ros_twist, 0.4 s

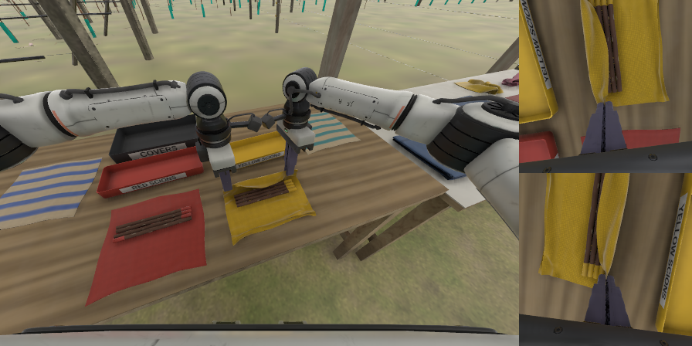R 527 -97 52, -9 -2 -100, 94 33 -9, 2. L 447 92 76, 2 1 -100, -94 -34 -2, 2. Base. Head 0 49. Camera 148 0 470, 66 0 -75, 0 -100 0

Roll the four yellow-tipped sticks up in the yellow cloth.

right_twist: {linear: {x: -0.033, y: -0.014, z: 0.003}, angular: {x: -0.09, y: 0.21, z: 0.00}}
right_gripper: {position: 0.005}
left_twist: {linear: {x: -0.048, y: -0.018, z: -0.018}, angular: {x: 0.04, y: -0.14, z: 0.00}}
left_gripper: {position: 0.000}
cmd_vel: {linear: {x: 0.000, y: 0.000}, angular: {z: 0.000}}
head: {pan: 0.00, tilt: 0.00}
